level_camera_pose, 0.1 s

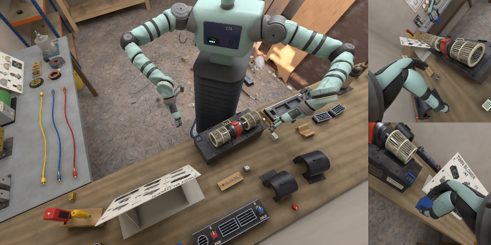R -96 816 531, 1 100 0, 29 -1 -96, 22, tips 13 22 104, 17 57 105, 3 57 105. L 382 752 444, 0 100 0, 95 0 32, 81, tips 13 17 100, 18 -95 101, 4 -96 102. Base. Camera 992, -7 84 54, 100 8 0
R476704383501600500529499404022t500500500i500500500m500500500 L596688361500600500595500532081t500500500i500500500m500500500 B500500500

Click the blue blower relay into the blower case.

R489704375502600499539499408008t502524492i499484495m500492497 Lt501501500
